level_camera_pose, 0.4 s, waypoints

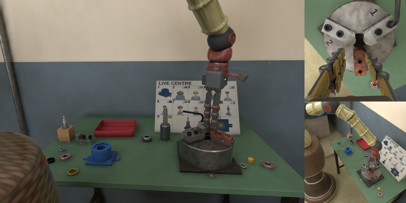R 217 249 611, -1 100 0, 57 0 82, 43. Base. Camera 1168, 0 28 96, 100 1 0
R554562403499600500557500582043 B500500500

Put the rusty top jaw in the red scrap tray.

R561562401500600500557500582043
